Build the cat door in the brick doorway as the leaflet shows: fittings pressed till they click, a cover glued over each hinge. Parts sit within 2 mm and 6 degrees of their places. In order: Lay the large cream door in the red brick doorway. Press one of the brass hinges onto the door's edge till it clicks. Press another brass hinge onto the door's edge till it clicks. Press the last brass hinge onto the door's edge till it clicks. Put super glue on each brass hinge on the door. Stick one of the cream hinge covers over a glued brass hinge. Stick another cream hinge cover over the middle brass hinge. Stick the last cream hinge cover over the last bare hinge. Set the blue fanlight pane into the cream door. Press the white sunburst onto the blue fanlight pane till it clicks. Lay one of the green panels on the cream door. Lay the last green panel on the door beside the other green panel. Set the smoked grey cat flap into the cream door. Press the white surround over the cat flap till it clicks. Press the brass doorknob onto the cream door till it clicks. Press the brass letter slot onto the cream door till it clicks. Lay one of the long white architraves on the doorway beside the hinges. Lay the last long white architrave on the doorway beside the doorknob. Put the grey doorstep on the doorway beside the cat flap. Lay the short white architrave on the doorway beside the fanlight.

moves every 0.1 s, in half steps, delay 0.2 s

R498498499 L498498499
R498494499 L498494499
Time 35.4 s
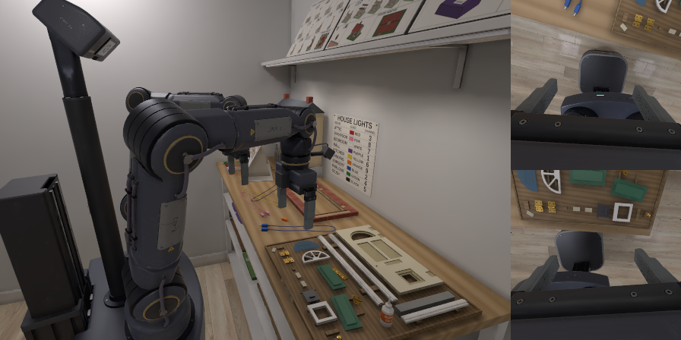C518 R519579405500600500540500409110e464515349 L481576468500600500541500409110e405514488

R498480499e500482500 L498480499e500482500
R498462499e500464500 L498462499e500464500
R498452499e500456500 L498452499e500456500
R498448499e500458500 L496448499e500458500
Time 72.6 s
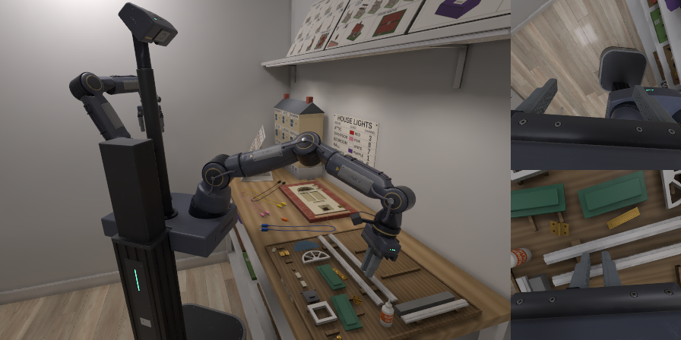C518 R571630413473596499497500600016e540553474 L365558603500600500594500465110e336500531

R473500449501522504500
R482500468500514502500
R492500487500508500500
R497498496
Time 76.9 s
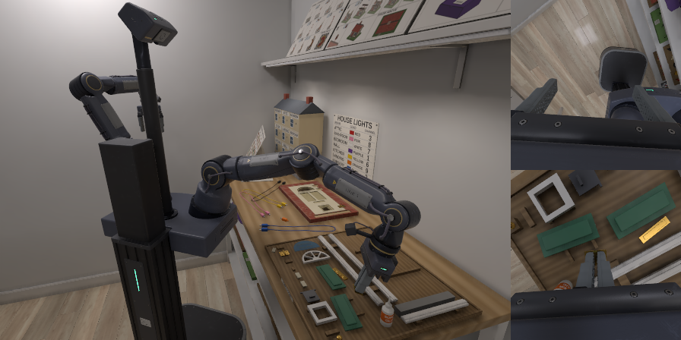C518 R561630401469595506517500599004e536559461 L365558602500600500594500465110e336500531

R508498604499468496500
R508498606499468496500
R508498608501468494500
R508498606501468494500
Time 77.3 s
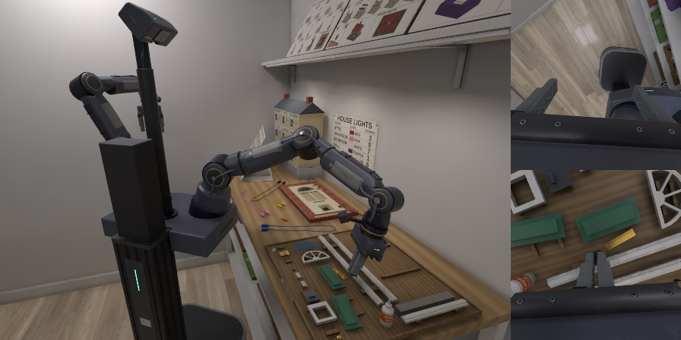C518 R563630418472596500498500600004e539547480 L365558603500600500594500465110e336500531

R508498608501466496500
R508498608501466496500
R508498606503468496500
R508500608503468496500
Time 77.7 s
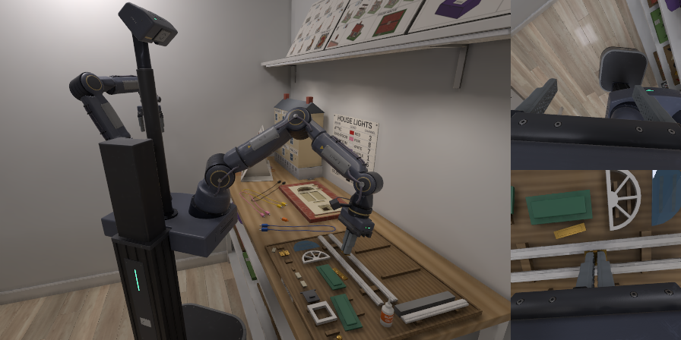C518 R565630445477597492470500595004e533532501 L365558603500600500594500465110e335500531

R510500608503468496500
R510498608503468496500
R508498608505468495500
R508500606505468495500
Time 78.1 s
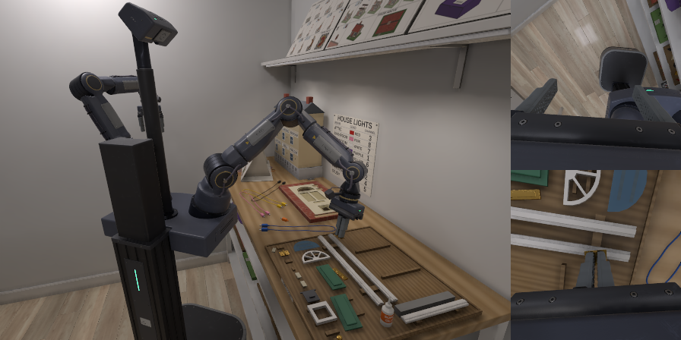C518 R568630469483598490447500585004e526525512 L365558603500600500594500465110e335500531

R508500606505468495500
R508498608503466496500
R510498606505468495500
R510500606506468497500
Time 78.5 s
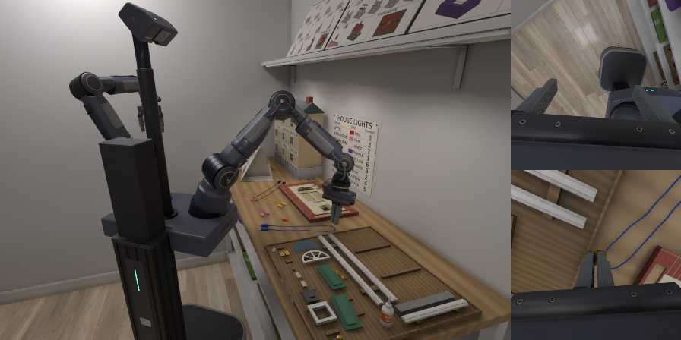C518 R570630490488599490430499571004e521521518 L365558603500600500594500465110e336500531

R508500606506468497500
R509498610506468497500
R510498606506468497500
R508500608506466497500
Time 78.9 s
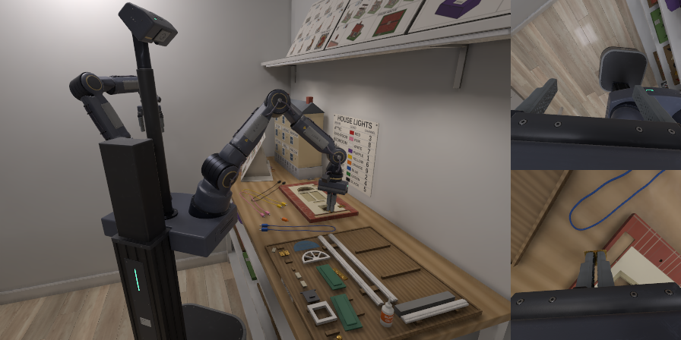C518 R572630514493599491414499551004e517521526 L365558603500600500594500465110e336500531

R509498610506466497500
R506498608506468497500
R506498606508468499500
R508498608508468499500
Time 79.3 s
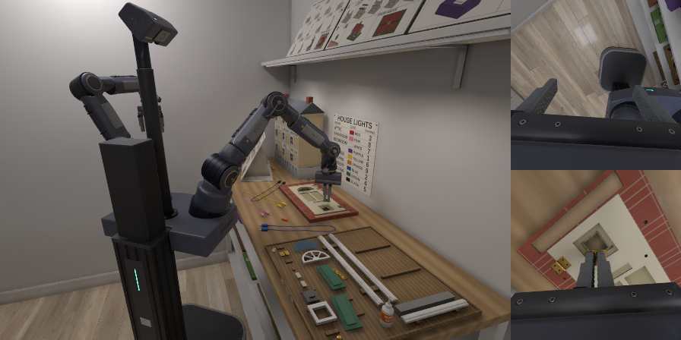C518 R575630538497600493404499528004e515523533 L365558603500600500594500465110e336500531

R508500606506468499500
R508500608506468499500
R508502606506468499500
R506506602508468501500
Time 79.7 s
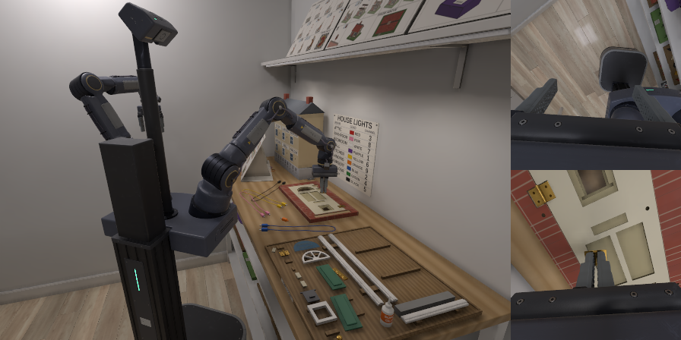C518 R576630563499600497400499503004e515529541 L365558603500600500594500465110e335500531

R505514582506474501500
R503520556504484499500
R502518530502490500500
R499512508502496500500
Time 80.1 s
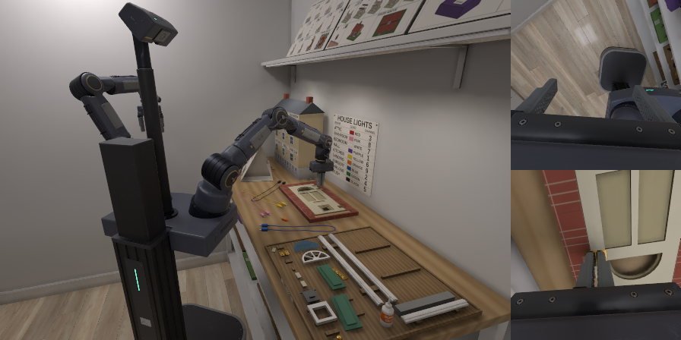C518 R578633586499600501402499479004e518542549 L365558603500600500594500465110e335500530

hold
R500500498
hold
hold
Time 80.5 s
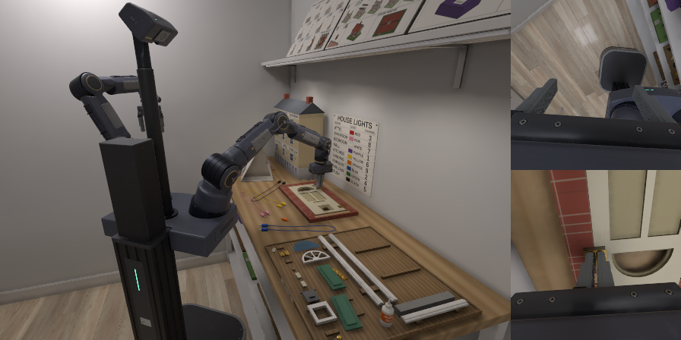C518 R578635588499600502403499476004e519544549 L365558603500600500594500465110e335500530

hold
hold
R497498496
hold
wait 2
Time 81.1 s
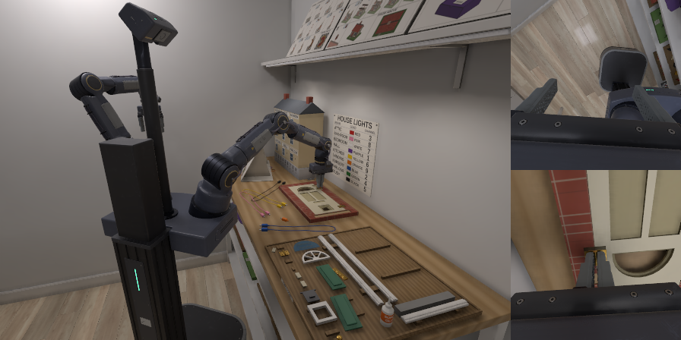C518 R578636588499600502403499476004e519544549 L365558603500600500594500465110e335500530

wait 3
R500502498
R499504496498500500500
R499506496
R500508498
R500508498
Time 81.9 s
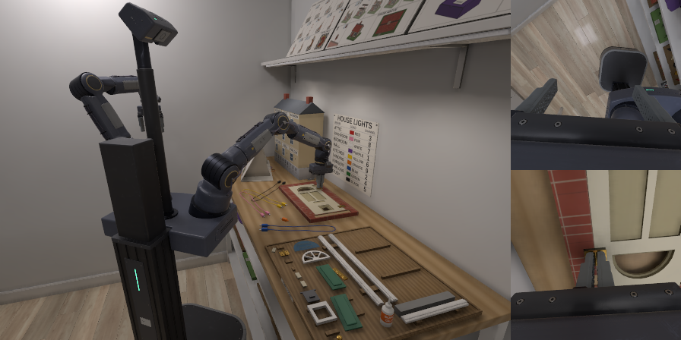C518 R578636588498600502403499476004e519544550 L365558603500600500594500465110e335500530

R500508498
R500506498
R500506498
hold
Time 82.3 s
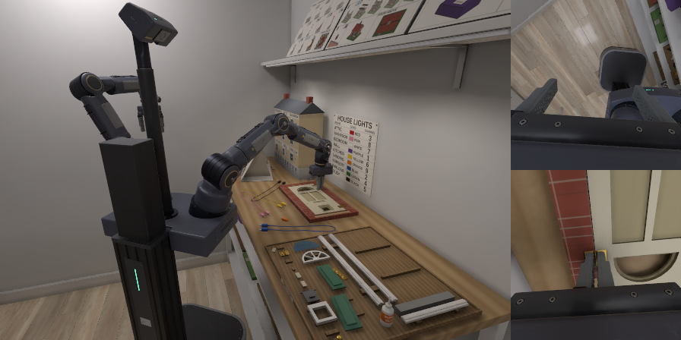C518 R579638588498600501403499476004e519545550 L365558603500600500594500465110e335500530

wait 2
R500510498
R500514498
R499520496
R497526496
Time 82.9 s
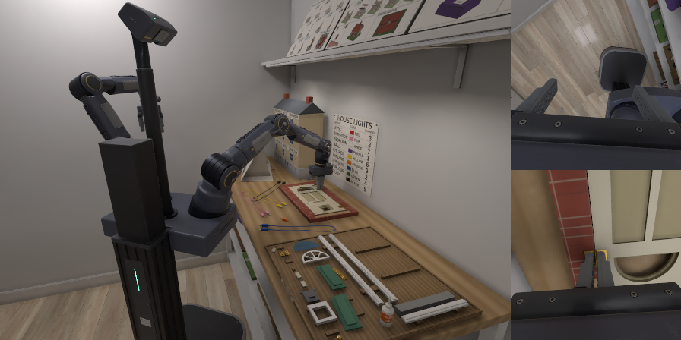C518 R579638588499600502403499476004e519546550 L365558603500600500594500465110e335500531

R497530496
R499532496
hold
R499530496498500502500
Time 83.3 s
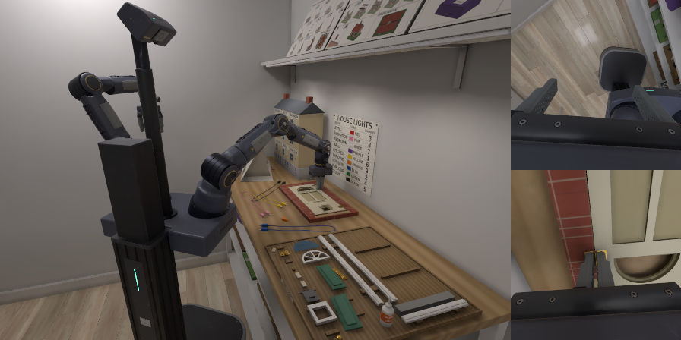C518 R579639588499600502403500476004e519546550 L365559603500600500594500465110e335500531

R499526496
R499522496
R499514496
R499508496
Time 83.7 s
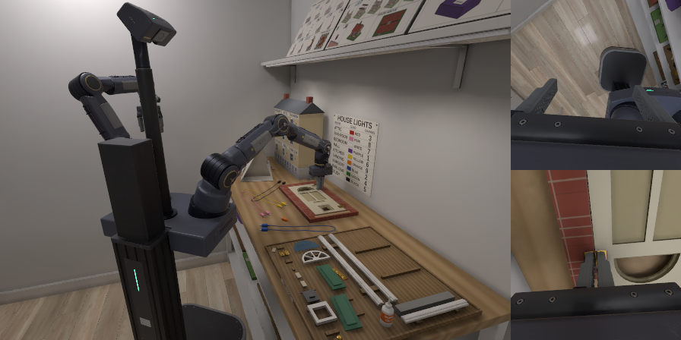C518 R579639588499600501403499476004e519547550 L365559603500600500594500465110e336500531

R499502496
R499498496
hold
hold
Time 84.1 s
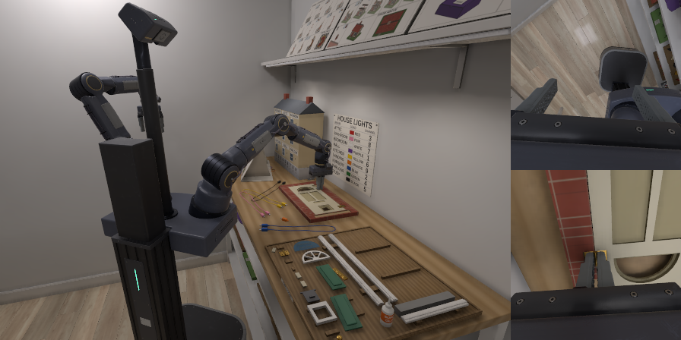C518 R579639588498600501403499476004e519546550 L365558603500600500594500465110e336500531

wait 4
R497498496500500502510
R499498496500500502507
R500498498
R500500498500500500500
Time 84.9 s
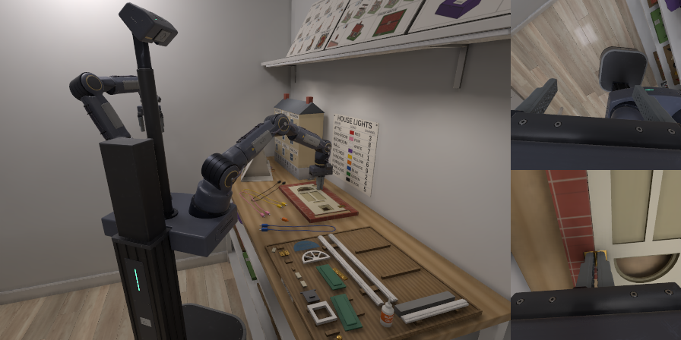C518 R579639588498600501403499476004e519546550 L365558603500600500594500465110e335500530

hold
hold
R498498498
hold
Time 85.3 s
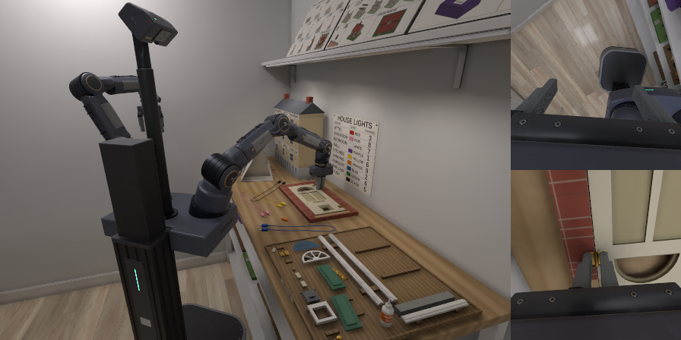C518 R579639588498600501403498476011e520546550 L365558603500600500594500465110e335500530

hold
R498490500
R498478500500500500505
R500466498
R497462494
R490472483
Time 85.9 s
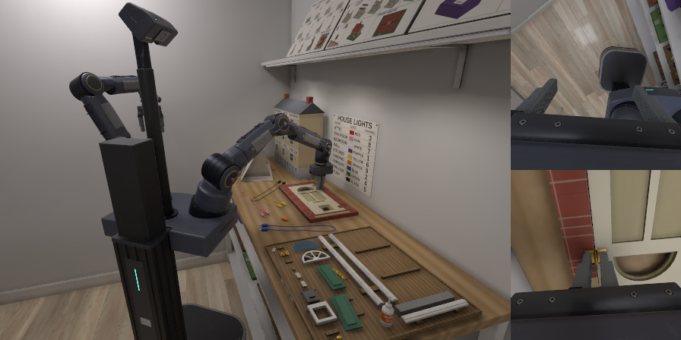C518 R579637588498600501403498476011e519545550 L365558603500600500594500465110e335500530

R484484468
R474494441
R463496418
R457496407
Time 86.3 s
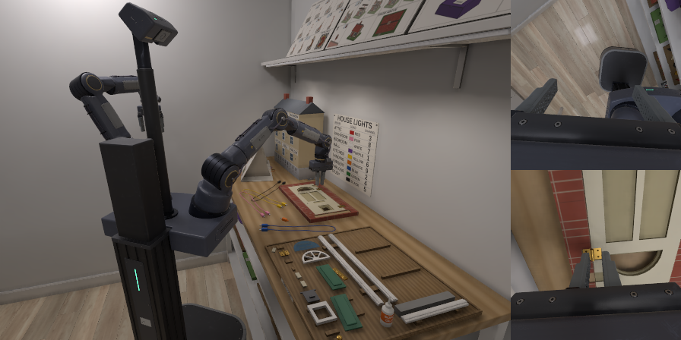C518 R577631584498600501403498476016e517538547 L365558603500600500594500465110e335500530

R455496401
R455498401
R454498399498500500500
R455498401
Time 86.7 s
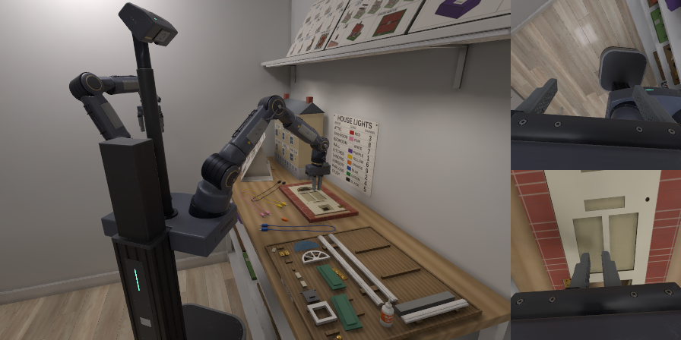C518 R567631562498600502403499476016e512521535 L365558603500600500594500465110e335500531

R455496401
R454498399500500500500
R456498399
R454498399
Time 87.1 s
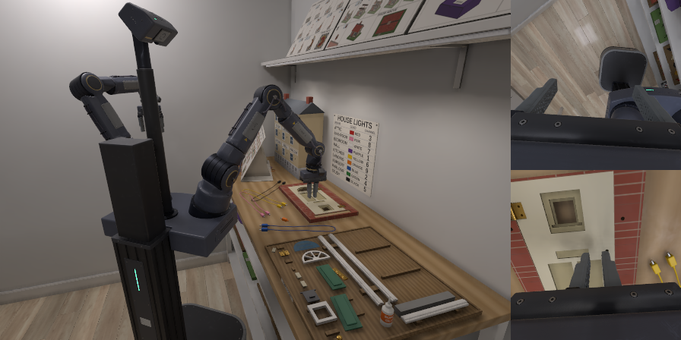C518 R559630543498600501403499476016e509514526 L365558603500600500594500465110e335500531

R455498401498500500500
R454498399
R454498399
R455496401
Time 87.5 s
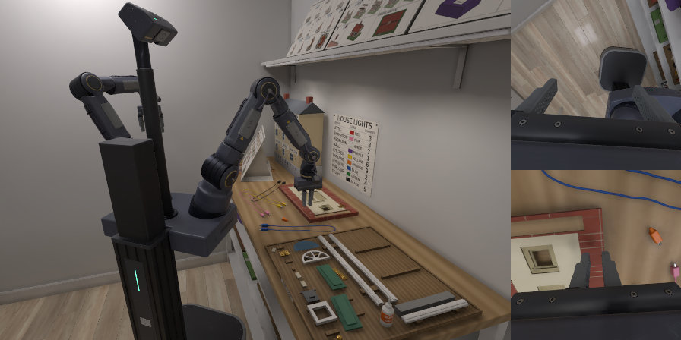C518 R548630519499600501403499475016e504506509 L365558603500600500594500465110e336500531

R457498403
R457498401498500498500
R457498403
R455498403
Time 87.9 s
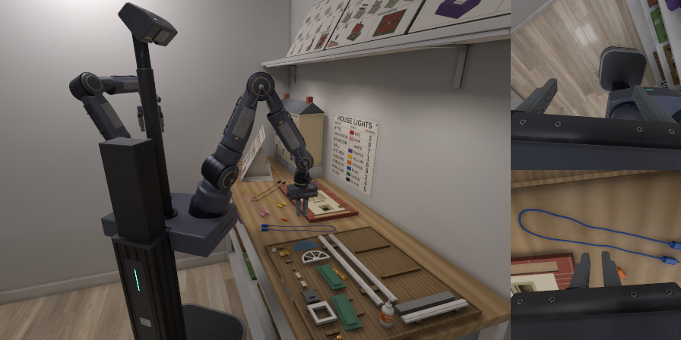C518 R538630497499600501403499475016e500502497 L365558603500600500594500465110e336500531

R455498403
R457498403
R459500403
R459500405500498500500
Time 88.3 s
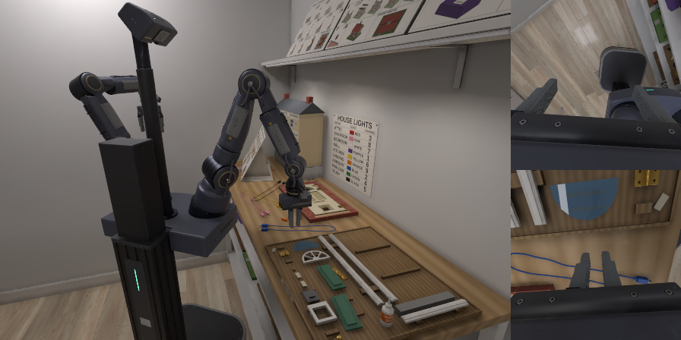C518 R528629475500600500403500476016e496501491 L365558603500600500594500465110e336500531

R462498412
R471498435
R480500458
R489500481498500500500
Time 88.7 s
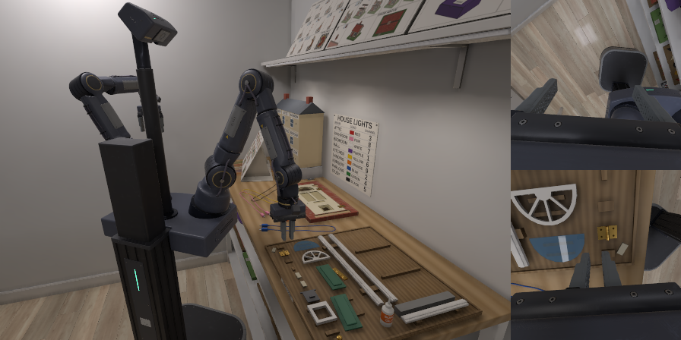C518 R520629457500600501403500475016e499502489 L365558603500600500594500465110e336500531

hold
R500500500
hold
hold
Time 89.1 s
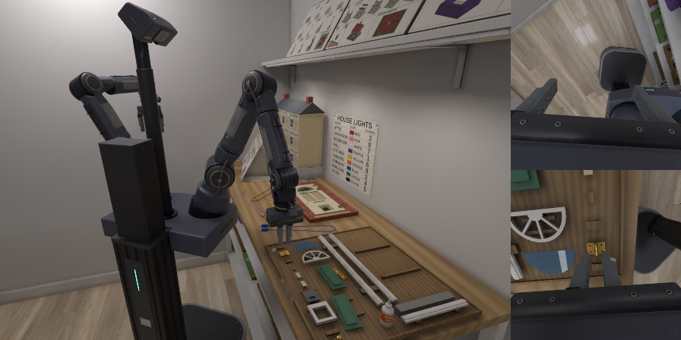C518 R518629452500600500403500475016e501503488 L365558603500600500594500465110e335500531

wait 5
R500500500
hold
hold
R498500500
hold
hold
hold
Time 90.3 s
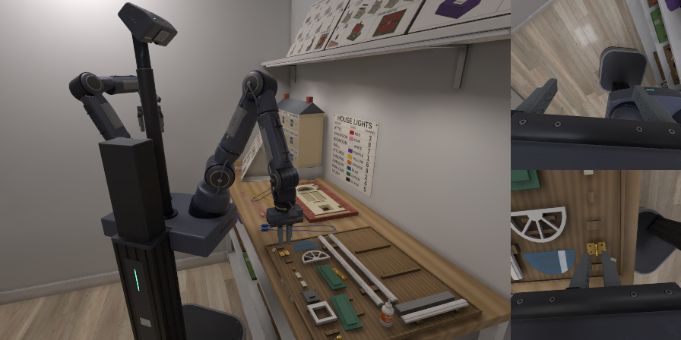C518 R518629452500600500403500475016e501504488 L365558603500600500594500465110e336500531

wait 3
R500506500
R500516500
R498526500
R498532500500498500500
R498530500
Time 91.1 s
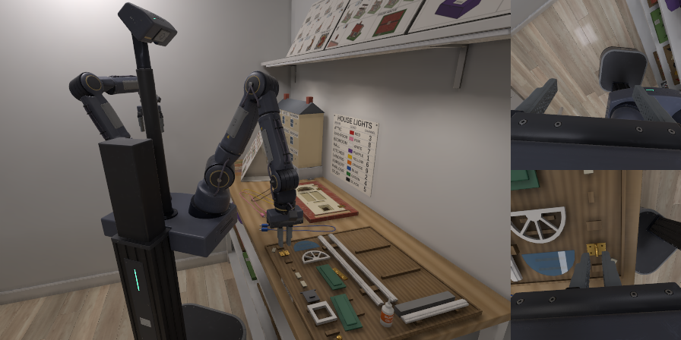C518 R518632452500600500403500475016e505506488 L365558603500600500594500465110e336500531

R498522500
R500512498
R500504500
R500500500
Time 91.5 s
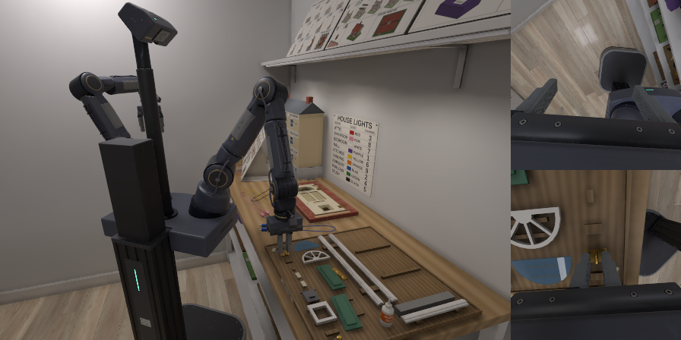C518 R518637452500600500403500474016e510509487 L365558603500600500594500465110e336500531

R498500500
R498500500500500500484
hold
hold
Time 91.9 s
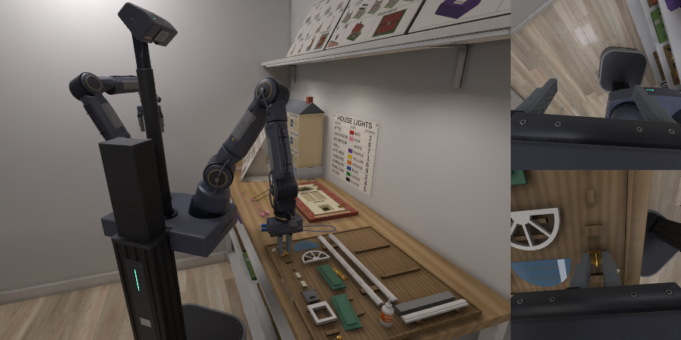C518 R518638452500600500403500474016e511510487 L365558603500600500594500465110e336500531

hold
hold
hold
hold
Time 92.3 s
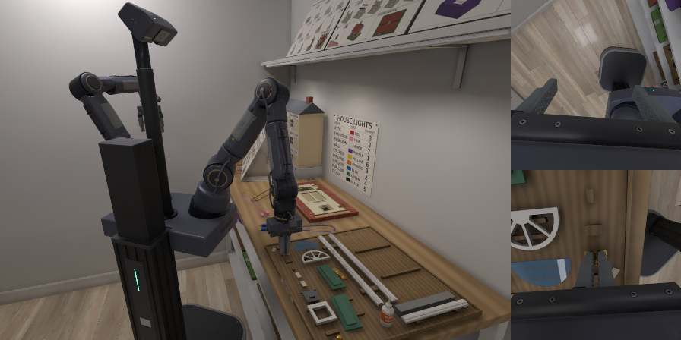C518 R518638452500600500403500474005e511510487 L365558603500600500594500465110e336500531

hold
R500490500
R500480498
R498470498
R500466502
